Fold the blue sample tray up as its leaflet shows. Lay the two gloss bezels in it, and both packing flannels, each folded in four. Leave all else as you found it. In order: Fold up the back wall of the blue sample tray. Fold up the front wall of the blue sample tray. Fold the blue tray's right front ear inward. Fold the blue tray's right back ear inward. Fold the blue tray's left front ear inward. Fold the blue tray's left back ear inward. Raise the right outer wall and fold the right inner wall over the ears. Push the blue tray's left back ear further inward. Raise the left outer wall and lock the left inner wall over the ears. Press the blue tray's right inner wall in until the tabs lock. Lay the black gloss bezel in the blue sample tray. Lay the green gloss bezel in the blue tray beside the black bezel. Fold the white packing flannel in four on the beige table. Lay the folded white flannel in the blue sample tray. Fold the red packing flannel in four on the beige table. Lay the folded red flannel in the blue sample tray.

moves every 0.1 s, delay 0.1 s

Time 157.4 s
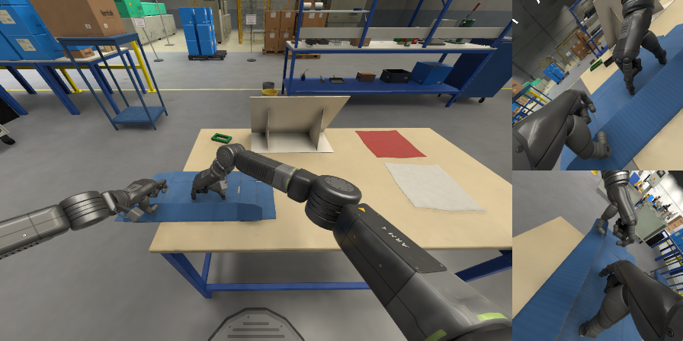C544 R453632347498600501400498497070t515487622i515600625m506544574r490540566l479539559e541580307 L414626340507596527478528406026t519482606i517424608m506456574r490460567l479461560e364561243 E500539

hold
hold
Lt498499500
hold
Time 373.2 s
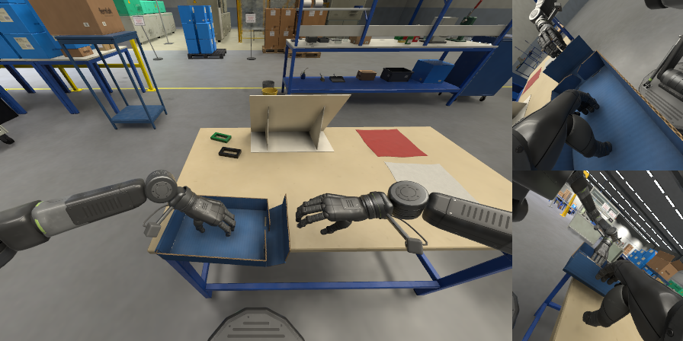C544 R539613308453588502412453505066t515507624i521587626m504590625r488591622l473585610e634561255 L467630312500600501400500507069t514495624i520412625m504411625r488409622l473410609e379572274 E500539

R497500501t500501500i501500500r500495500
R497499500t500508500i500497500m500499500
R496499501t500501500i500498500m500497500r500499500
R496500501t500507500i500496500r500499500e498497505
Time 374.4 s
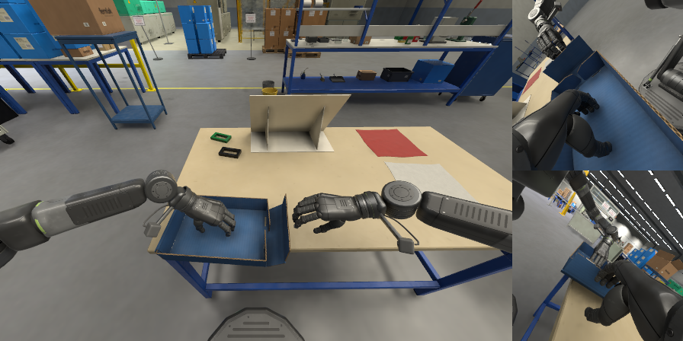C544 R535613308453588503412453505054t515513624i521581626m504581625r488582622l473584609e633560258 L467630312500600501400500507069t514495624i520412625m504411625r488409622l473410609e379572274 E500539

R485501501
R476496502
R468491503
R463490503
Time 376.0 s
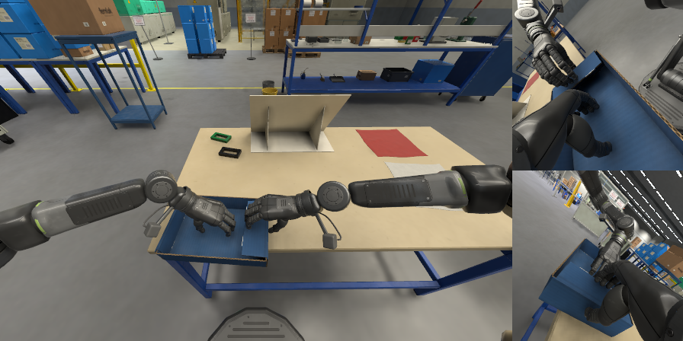C544 R503619310463593502407463506052t515513624i521580626m504580625r488581622l473583609e610550291 L467630312500600501400500507069t514495624i520412625m504411625r488409622l473410609e380572274 E500539

R500500500500500499500m499501501
hold
hold
R499500500500500500500
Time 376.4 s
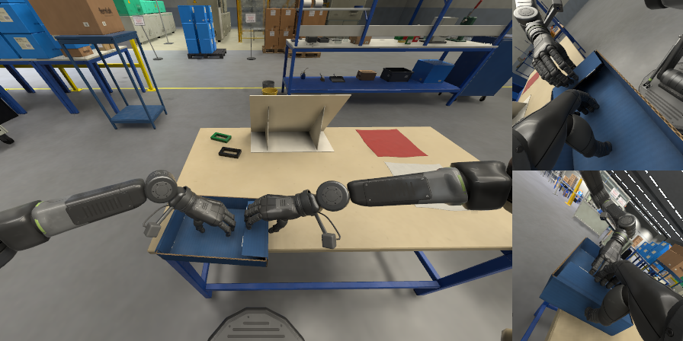C544 R503619310465594502407465506053t515513624i521580626m504581625r488581622l473583609e609548291 L467630312500600501400500507069t514495624i520412625m504411625r488409622l473410609e380572274 E500539

R499501500500500498500t500503500i500498500m500499500r500495500l500496500
R498503500500500495500t500508499i500496499m501498499r500494500l500494500
R498505500500500492500t501513498i500494499m501496499
R497507500499500491500t501518497i500491499m500495499
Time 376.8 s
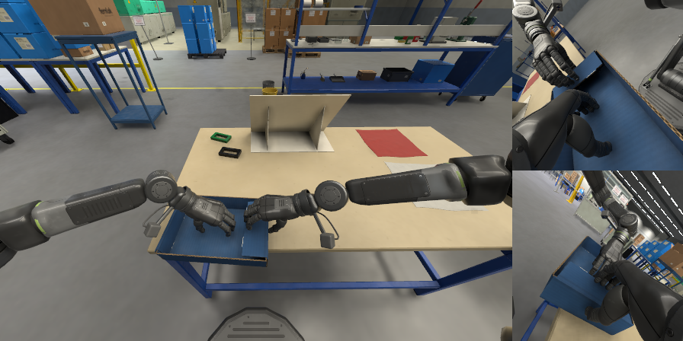C544 R503619310468595502405468505050t515515624i521578625m504581625r488577622l473578609e607546292 L467630312500600501400500507069t514495624i520412625m504411625r488409622l473410609e379572274 E500539

R498507500499500492500t501515498i500493500
R498507500499500493500t501512499i500495500m500498500
R498508500500500493500t501504500i500499500m500501501
R498509500500500493500t501501500i500500499
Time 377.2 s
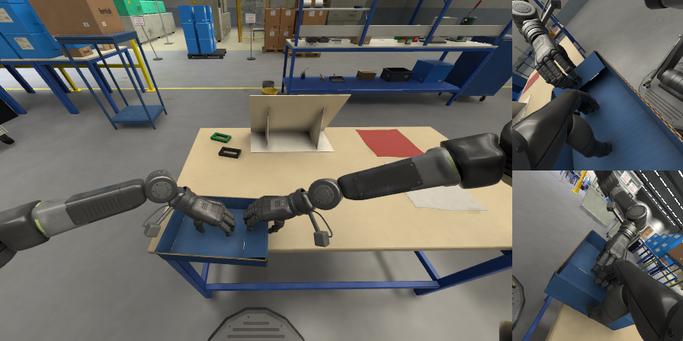C544 R503621310478598501403478506042t515519624i521575625m504577625r488576622l473577609e600536296 L467631312500600501400500507069t514495624i520412625m504411625r488409622l473410609e379572274 E500539

R498508500499500493500i500501500m500501500
R499507500499500494500t500502500
R500507500499500495500
R501507500500500496500t500506500i500496500m500497500r500499500l500499500
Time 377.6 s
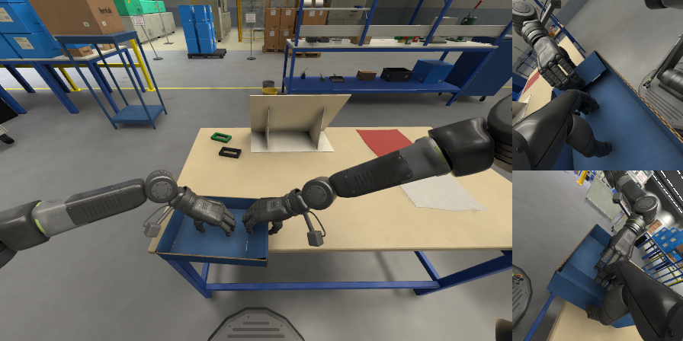C544 R503624310486599501401486506045t515518624i521577625m504579625r488576622l473577609e592530298 L467630312500600501400500507069t514495624i520411625m504410625r488409622l473410609e380572274 E500539

R502506500500500497500i500495500r500496500l500496500
R502505500500500497500m500497500
Rt500505500i500495500m500497500r500496500l500496500
Rm500497500r500498499
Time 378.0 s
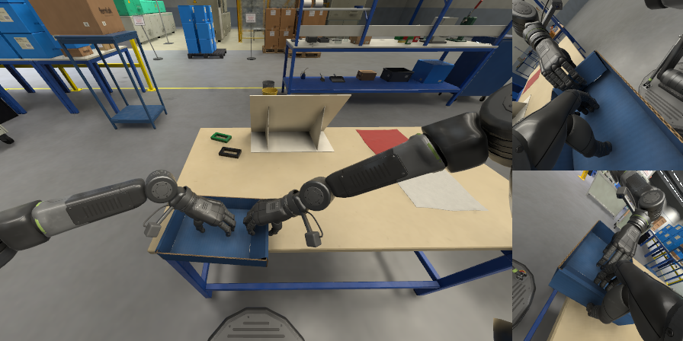C544 R504626310490599501401490506039t515521624i521574625m504576625r488573622l473574609e589528299 L467630312500600501400500507069t514495624i520411625m504410625r488409622l473410609e380572274 E500539

Rt500505499i500495499m500497500r500498499l500498500
Rt500506499m500497500l500498500
Rt500507499i500495499l500498500
Rt500508499
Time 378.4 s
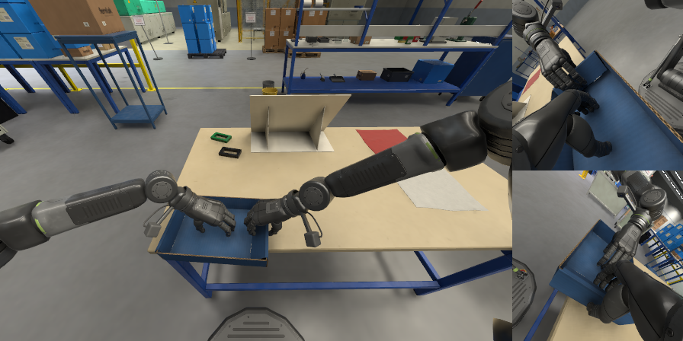C544 R504626310490600501401490506036t515522624i521572625m504573625r488571621l472571609e588527299 L467630312500600501400500507069t514495624i520411625m504410625r488409622l473410609e380572274 E500539

Rt500509498i499494499m500497499
Rt501510498i499493499l500499500
Rt501511498m500497499
Rm500497500
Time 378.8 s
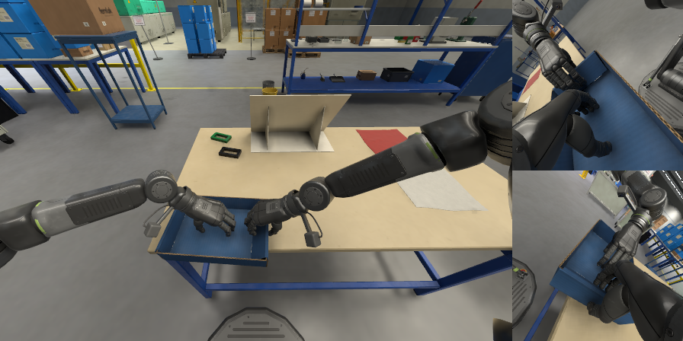C544 R504626310491600501401491506033t515523624i521571625m504572625r488571621l472570609e588527299 L467630312500600501400500507069t514495624i520411625m504410625r488409622l473410609e380572274 E500539

R499500500t501508498i500496499m500499500
Rt500506499i500497500
R499501500t500508499i500496500
R500502499499499499500t501514497i500493499m500498500r500499500
R501504499499499498500t501518496i500491498m500496500
